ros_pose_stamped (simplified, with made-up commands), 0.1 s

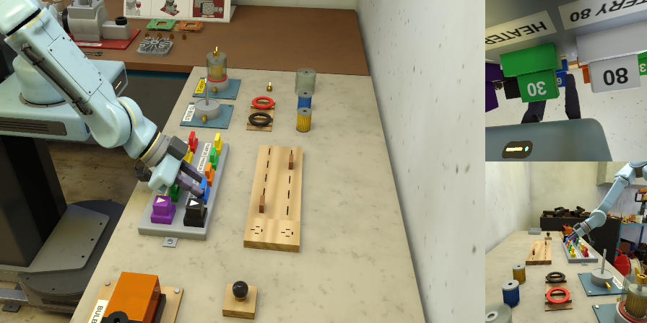R 530 -318 56, 77 1 -63, -1 100 0, 27. Camera 709 -975 620, -11 79 -61, 99 14 0
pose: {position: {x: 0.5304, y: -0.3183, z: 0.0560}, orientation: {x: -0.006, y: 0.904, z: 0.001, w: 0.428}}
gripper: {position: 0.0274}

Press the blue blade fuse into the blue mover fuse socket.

pose: {position: {x: 0.5300, y: -0.3159, z: 0.0571}, orientation: {x: -0.006, y: 0.904, z: 0.001, w: 0.428}}
gripper: {position: 0.0378}
